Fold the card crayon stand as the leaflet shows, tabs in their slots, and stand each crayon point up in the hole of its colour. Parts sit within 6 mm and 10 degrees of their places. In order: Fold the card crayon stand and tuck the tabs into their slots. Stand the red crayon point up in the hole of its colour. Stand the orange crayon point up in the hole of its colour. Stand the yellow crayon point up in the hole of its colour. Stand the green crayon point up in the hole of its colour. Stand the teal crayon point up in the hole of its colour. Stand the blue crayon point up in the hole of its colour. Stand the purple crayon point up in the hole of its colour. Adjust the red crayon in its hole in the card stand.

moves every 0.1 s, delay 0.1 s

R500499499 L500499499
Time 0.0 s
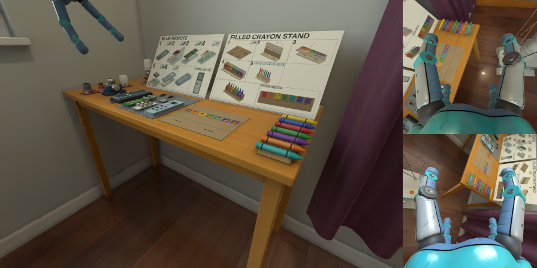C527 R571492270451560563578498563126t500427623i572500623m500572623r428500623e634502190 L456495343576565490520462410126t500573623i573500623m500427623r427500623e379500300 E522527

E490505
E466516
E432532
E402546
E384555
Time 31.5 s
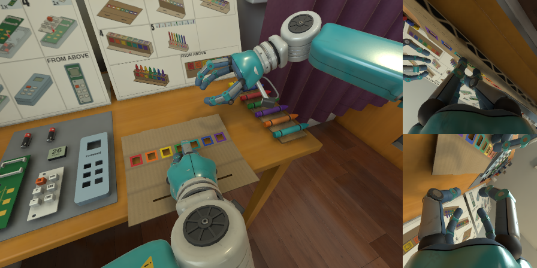C547 R502562333414549485451413500047t500470623i530500623m500530623r470500623e590534282 L490580300480549585511587452000t500480613i516500631m500476630r482500631e439546218 E480547

Li503500500r490500501e493497510
Lr490500500e492495514
R501499502499501499500 L497505500i505500500r490500500e492495512
R501500504498501498500 L497501500i505500500r490500500e494497507
R501500506495502497500 L496496501496499499500i506500500r490500500
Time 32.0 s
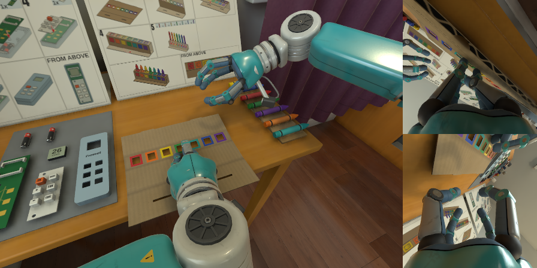C547 R502562334414549484450413500047t500469623i530500623m500530623r470500623e590533283 L490580300480549585511587452000t500480613i515500630m500476630r482500631e436544223 E480547

R502500509491504495500 L493491504492498497500i500500499r490500499
R503500512489505494500 L492488507487496495500r496500500
R504501514488505493500 L489490510480495494500i501500500r503500499
R504501515488505493500 L488494511478495494500i504500501r505500499
R503502515488506493500 L491500508483496495500r506500499
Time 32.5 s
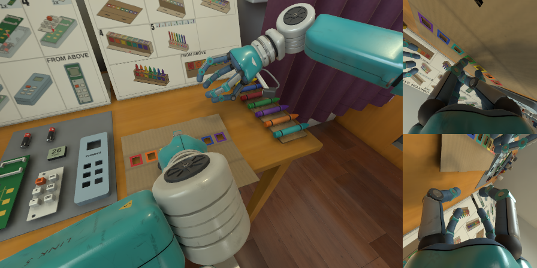C547 R503563339418554481443420518047t500469623i530500623m500530623r470500623e587530288 L486577302480567572519575436000t500480613i514500630m500476630r476500631e436543226 E480547

R503502514487506492500 L494504504490497497500
R504501514487505492500 L497504504r502500500
R503501513488505493500 L497503507
R503502512489505493500 L495501513e498495510
R502502510491504494500 L493499519
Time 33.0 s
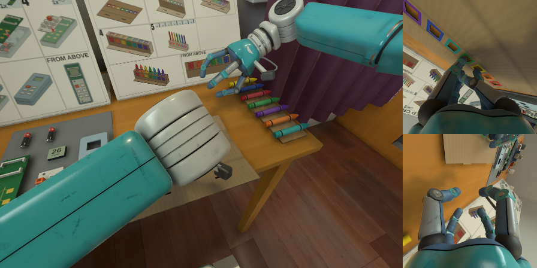C547 R505565347423560476436435542047t500469623i530500623m500530623r470500623e581524296 L483579306481579558525561425000t500480613i517500630m500476630r482500631e437541229 E480547

R501502507494503497500 L491498522500499500500
R500503503497502498500 L493498520500499500500
R500503500 L495496515
R500504499500500500500 L498493507502500501500
R499504499 L503492496504500501500
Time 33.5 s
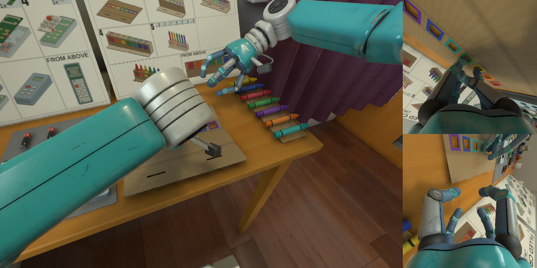C547 R506567350426562473435444552047t500469623i530500623m500530623r470500623e576520300 L479578316480579558526561425000t500480613i517500631m500476630r482500631e437537236 E480547

R499503499 L509494484508502502500
R499503499 L515498471514504505500
R499503498 L520502464519505506500
R500504499 L521504463519505505500
R500504499 L517506469516504504500
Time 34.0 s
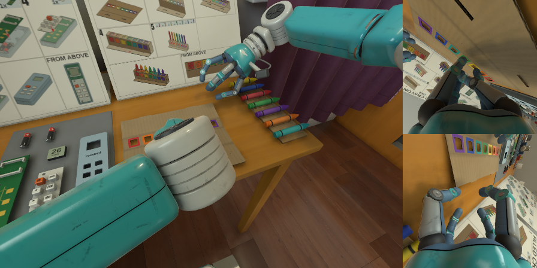C547 R505569350426561473435444552047t500469623i530500623m500530623r470500623e575521300 L485577306479564574518577439000t500480613i517500631m500476630r482500631e436542227 E480547

R499503499 L511509481510503503500
R499504499 L505510492504502502500
R500504500 L501509498
R499503500 L500508499
R499502500 Li501500500
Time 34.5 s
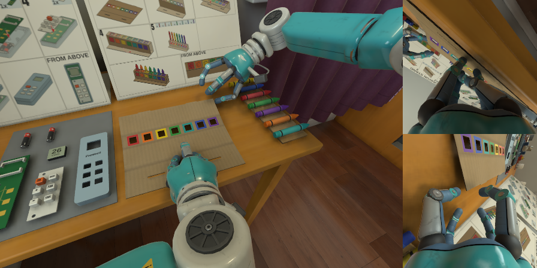C547 R505572350426562473435444552047t500469623i530500623m500530623r470500623e573521300 L490580298480549585511587453000t500480613i517500630m500476630r482500631e437545220 E480547

L499508499i502500500
Lr502500500
hold
Li501500500r503500499
Lr501500500
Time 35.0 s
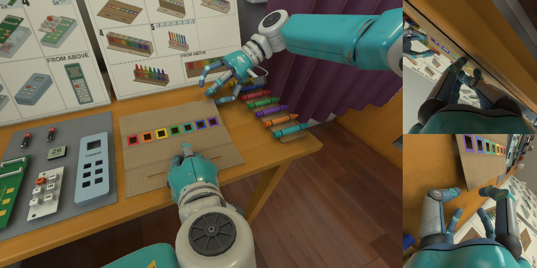C547 R505573350426562473435444551047t500469623i530500623m500530623r470500623e572521300 L490580298479548585511588453000t500480613i517500630m500476630r481500631e437545221 E480547

Li500500501
hold
Li502500501r502500499
Li501500500
R499500499 Li498500499
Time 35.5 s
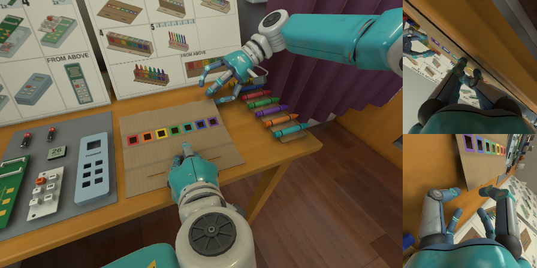C547 R505573350426562473435444551047t500469623i530500623m500530623r470500623e572521300 L490580298480548585511588453000t500480613i516500631m500476630r481500631e437545220 E480547

R495501496500501500500 Li504500500
R490501492500502500500 Li499500500r503500499
R487501488500502500500 Li506500501r504500499
R488499486503501503500
R493493487510499508500
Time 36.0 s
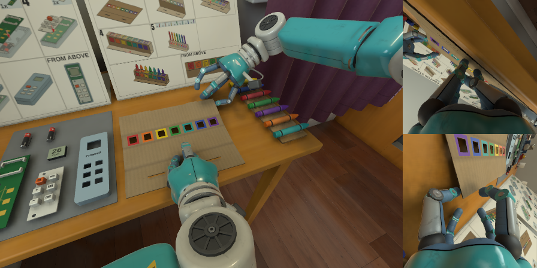C547 R501574347425562475436444553047t500469623i530500623m500530623r470500623e573524297 L490580298479548585510588453000t500480613i513500630m500476630r481500631e437545221 E480547

R500486487516496512500 Lr504500499
R504481484521492514500
R505479480523489513500 Lr505500499
R507481477521487509500
R507484477518484504500
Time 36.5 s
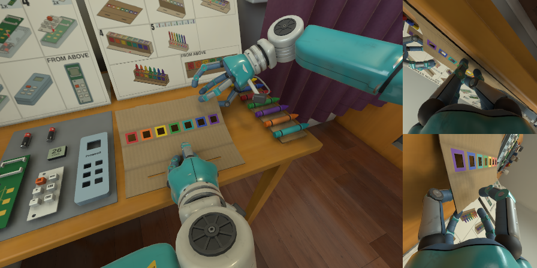C547 R500566338416552484446420524047t500469623i530500623m500530623r470500623e585532286 L490580298479548585510588453000t500480613i513500630m500476630r481500631e437545221 E480547

R505489479514481499500t500501500 Lr505500498
R503493482510479495500 Lr506500498
R502494484508478493500
R502495485508477491500
R501495486509477489500 Li506500501
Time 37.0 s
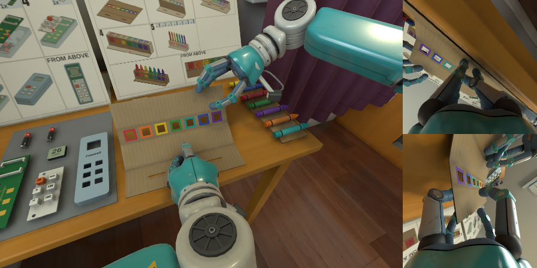C547 R503561327426560469443420483047t500470623i530500623m500530623r470500623e589530288 L490580298479548585510588453000t500480613i513500630m500476630r485500629e437545220 E480547

R500494487509478487500 Li507500501r501500500
R499495488509478486500 Li508500501
R499495488509479486500 Li508500501
R499496487509480485500 Li509500501r499500501
R498497487510482484500 Li509500500
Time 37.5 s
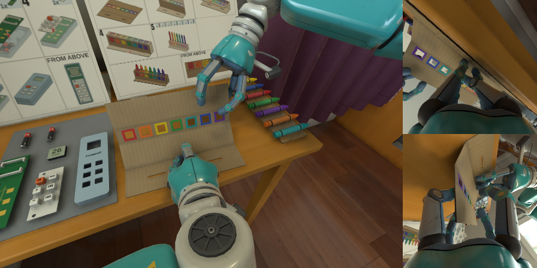C547 R503559320460581456441441445047t500470623i530500623m500530623r470500623e582521299 L490580298480548585511588453000t500480613i513500630m500476630r486500629e437545220 E480547

R497497488510483484500 Li510500500r498500501
R497498488510484484500 Lr499500500
R496499489511486485500e480482514 Li509500500r495500501
R496499494512490489500e485479514 Li506500501
R496501503514494496500t500503499e494487508 Lr497500501
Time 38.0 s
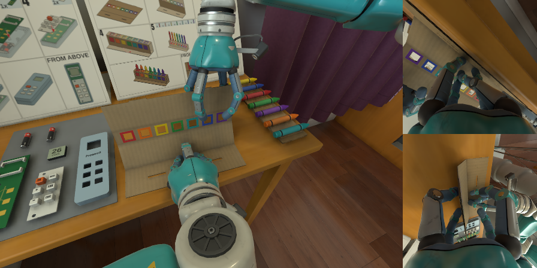C547 R503559313500595467450472418048t500468624i530500623m500530623r470500623e571512307 L490580298480548585511588453000t500480613i519500629m500476630r486500630e437545220 E480547

R495504510515497501500 Lr496500501
R495509516513499503500t500501499 Li503500502
R495511517509500503500t500499500 Li502500502r494500501
R495512514505500502500 Lr496500501
R496509510 L497508500r494500501
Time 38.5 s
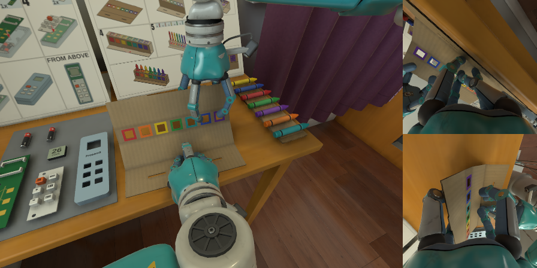C547 R500563320503600491454493411046t500471623i530500623m500530623r469500623e570509309 L491580298480548585511588453000t500480613i519500630m500476630r485500630e437545220 E480547

R499504505 Li505500501r494500501
R500501501 Li504500501r493500501
Lr494500501
Lr493500502
Rr501500500
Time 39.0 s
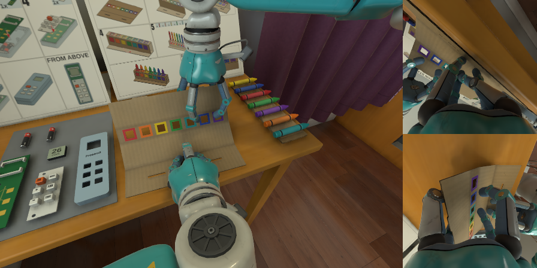C547 R499565322502600493454494411047t500470623i530500623m500530623r469500623e569510308 L491580298480548585511588453000t500480613i518500630m500476630r484500630e437545220 E480547

hold
Li502500501
Rr501500500
Rr501500501 Li500500501
Li501500500r495500501
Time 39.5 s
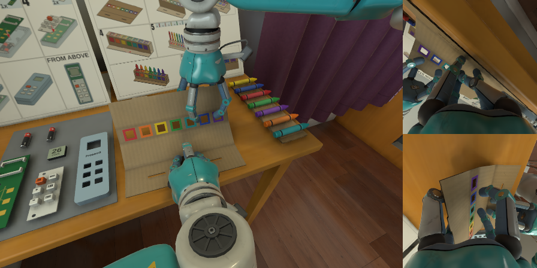C547 R499565322502600493454494411047t500470623i530500623m500530623r469500623e569510308 L491580298480548585511588453000t500480613i520500631m500476630r482500631e437545220 E480547

Li502500500
Rr502500500 Li500500499
Lt500498498i501500500r496500500
Lt500498499r497500500
hold
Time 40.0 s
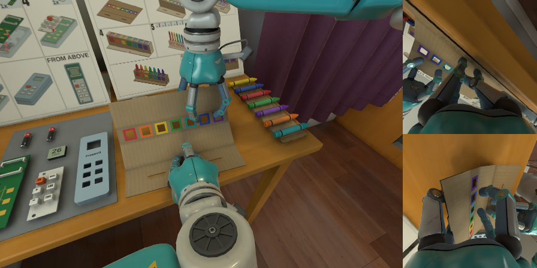C547 R499565322502600493454494411047t500470623i530500623m500530623r470500624e569510308 L491580298480548585510588453000t500480613i516500631m500476630r480500631e437545220 E480547

R500499501501501500500 Lt500499499
R500499504504501501500r502500499 Lt500498498i503500500
R500500507508501502500r501500499 Li503500500
R500500508514502505500 Lt500500499r498500500
R500500507521502507500 Li500500499
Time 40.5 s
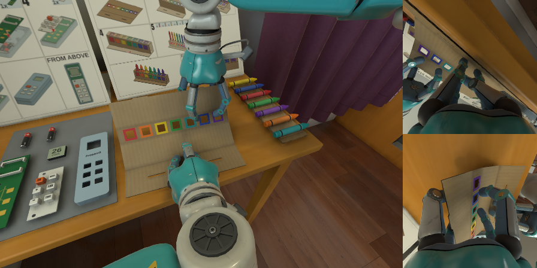C547 R499565324501600499453499412047t500470623i530500623m500530623r471500623e570510308 L491580298480548585510588453000t500479613i514500630m500476630r480500631e437545221 E480547

R500499502528501508500r499500500 Lt500499499r497500501
R501499498533501510500 Lt500497498i505500501r496500501
R501501495536501511500r499500500e516512490 Lt500498498r497500501
R501503495538500512500t500501500 Lt500498499r500500501
R502504493534500510500 Lt500499499
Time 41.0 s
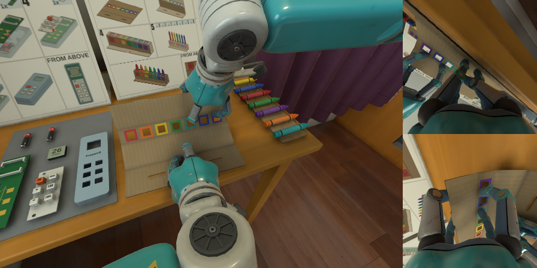C547 R499566326488589544449533420049t500469623i531500623m500531623r470500623e579514305 L491580298480548585510588453000t500480613i511500629m500476630r480500631e437545221 E480547

R503504490527501508500t500502500i498500500m500498500r502500500 Lr501500500
R503503490518501506500t500506498i493500498m500493498r508500498 Lt500500499
R502501491511500503500t500507498i492500498m500493498r509500497 Lt500499499r499500500
R501500496507500502500t500505499i495500499m500496499r506500499 L497505500t500498498r499500500
R499498503506501501500t500501500i500500501m500501500r500500501 L497501499t500497498r501500500
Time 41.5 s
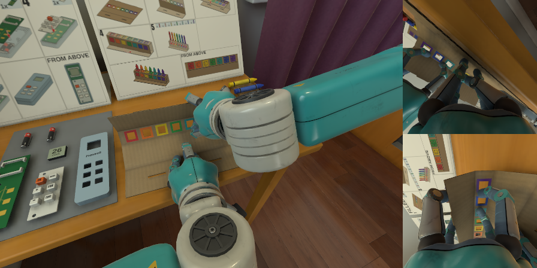C547 R500566321476553581442560444041t500472622i526500621m500526621r475500622e581523298 L490580298479548585510588453000t500480613i513500630m500476630r481500631e437545221 E480547

R499499505505501500500t500499500i503500501m500503501r497500501 L497497494499500498500t500498498r501500500
R500500503t500498500i504500501m500504501r496500501 L496492487500500499500
R500500501501500500500i505500501m500504501 L495492479502501500500
L494498472503502500500t500498499
Rm500504501r498500500 L495505476503502500500t500497498
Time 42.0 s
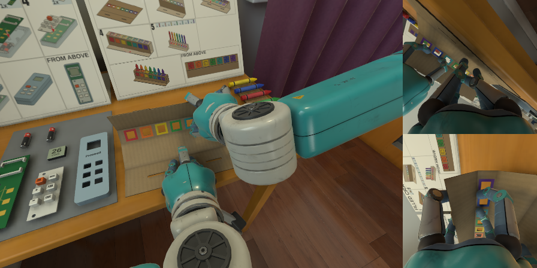C547 R500565322475547585441562448043t500471622i525500621m500527622r473500623e581523297 L489578292481548586510588453000t500480612i514500630m500476630r482500631e434546217 E480547

L497509487t500498499
Rm500502501r500500499 L499509496t500500499
Rt500502500i501500500m500500501r502500499 L500508499t500499499r498500500
Rt500503500i499500500m500498500r504500499 L500509499
Ri498500500m500497500 L499509499498500500500t500496496r499500500
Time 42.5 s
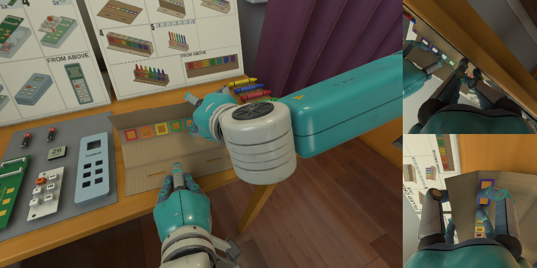C547 R500565322475547585441562448045t500470622i527500622m500528622r472500622e581523297 L487580286482544588509590457000t500480613i514500630m500476630r482500631e431548212 E480547

R501500501t500502500i499500500m500499500r502500500 L499509499t500497497r501500500
Rt500501500i501500501m500500501r500500501 Lt500497497
Rt500499500i502500501m500502501r498500501 Lt500496496r502500499
Ri503500501m500503501 Lm500503499r501500500
Lr501500499
Ri503500501r499500500 Lt500498498r502500499
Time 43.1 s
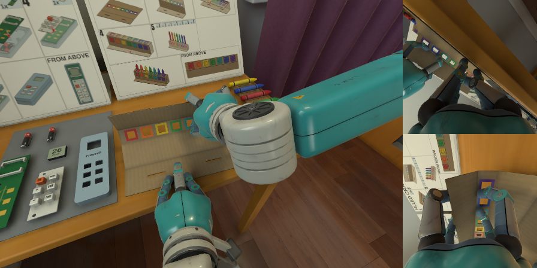C547 R500565323475547585441562448043t500471623i527500622m500527622r473500623e581523297 L488580286481543588508590458000t500478612i514500630m500475630r481500631e431548212 E480547

Rt500499500i503500501m500503501r499500500
R500501501493501498500
R500502502482501494500r499500500
R500504503472500491500i502500500m500502500 Li505500501r501500500
R501506503465500490500t500502500i500500499m500500499r501500500 Li506500500
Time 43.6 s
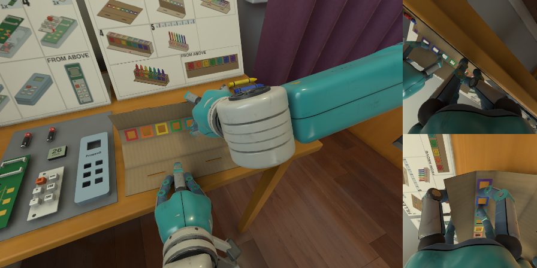C547 R500566323478555581443559444047t500469623i529500623m500529623r472500623e581522299 L488580286481543588508590458000t500478611i514500630m500475630r481500630e431548212 E480547

R501505499478501494500t500503499i497500499m500497499r504500499 Li506500500r501500500
R502504493503501501500t500504499i495500499m500495499r506500498 Li507500500r502500500
R504505488522500506500m500496499 Li507500500r504500499
R504506486530500509500i498500500m500498500r503500500 Li508500500r503500500
R503506487528500509500t500500501i501500500m500501500r500500501e499521482
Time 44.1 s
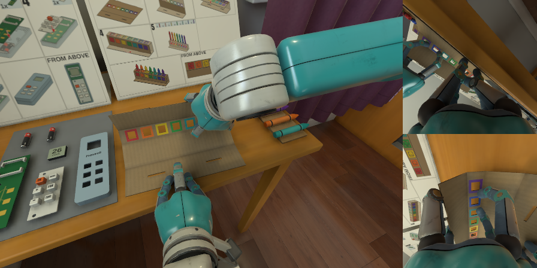C547 R501569321482571568445550433042t500472622i526500622m500526622r474500622e581520300 L488580286481543588508590458000t500478611i514500630m500475630r482500630e431548212 E480547

R503506488522500507500i503500501m500503501r500500501e497516485 Li508500499e498499502
R502505491513500504500t500499500r500501500 Li505500499r505500499
R501504493504500501500i503500501m500503501 Li505500500r501500499
R501499496490500497500r500500499
R501492498475500493500i502500500m500502500
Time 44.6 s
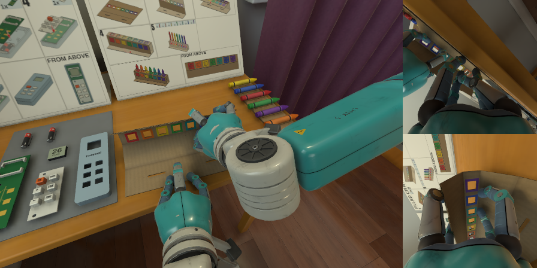C547 R502571317477544587440564452046t500469623i528500623m500529623r471500623e580527293 L488580286481543588508590458000t500478611i520500629m500475630r484500631e431548213 E480547

R500485500467500491500r500501500 Lr499500499
R499482503464500490500t500501500i499500500m500499500r502501500e499480518 Li502500501r499500499
R498477506465499490500t500504499i495500499m500496499r506501499 Lr498500499
R498468508470499491500m500495498 Li501500502
R497461510478500494500t500502499i497500499m500497499r504500499 Li500500502
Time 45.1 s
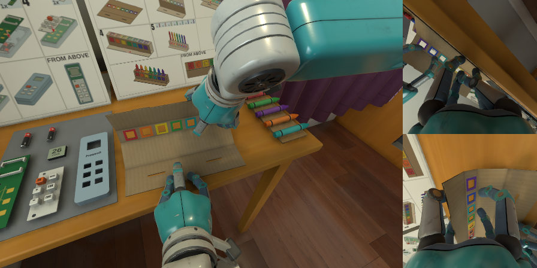C547 R502564318487587548448535422045t500470623i528500623m500529623r472500623e581517302 L488580286482543588508590458000t500478611i521500629m500475630r484500631e431548213 E480547

R496458514t500495500i505500500m500505500r495500500 Li500500501r499500499
R494465521499500500500t500488501i514500501m500513501r486500501 Li500500501r497500500
R491480532502500500500t500486501i516500501m500515501r483500501 Lr496500501
R490494537503500500500t500490501r487500501 Li500500501r501500500
R491502531
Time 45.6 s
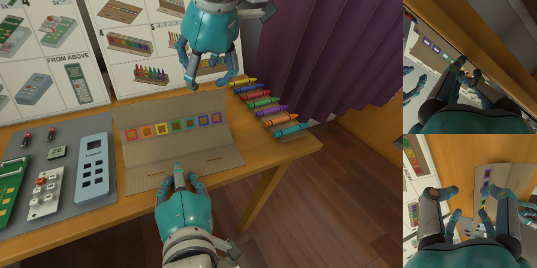C547 R499546328492595532449523417060t500463623i536500623m500536622r465500623e575505310 L488580286482543589509590458000t500478611i519500631m500475630r481500630e430548213 E480547

R494504520 Lr496500501
R497502509 Li499500500r497500501
Li497500499
hold
Li498500499r498500501
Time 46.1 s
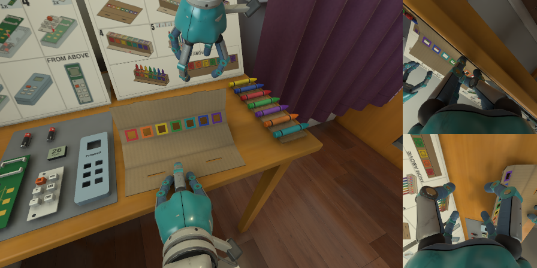C547 R496547337491594533449525417070t500458623i542500623m500542623r458500623e573503311 L488580286482543589509590458000t500478611i518500631m500475630r481500630e431548213 E480547

R500503501 Li501500500
R500509502501500501500 Li501500500r499500501
R500516502 Lr501500501
R501523499500500500500 Lr502500500
R503523490493500498500 Lr502500500
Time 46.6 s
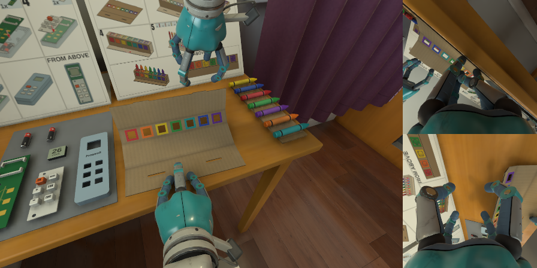C547 R496551338491594534449525418070t500458623i542500623m500542623r458500623e573505311 L488580286482543588509590458000t500478611i519500631m500475630r482500631e431548213 E480547

R507517477482500495500 Lr501500500
R509513469474500492500 Li499500500
R508511470470500491500 Lr504500499
R507512475470500492500m500501501 Lr506500498
R505515480474500493500i502500501 Lr500500499
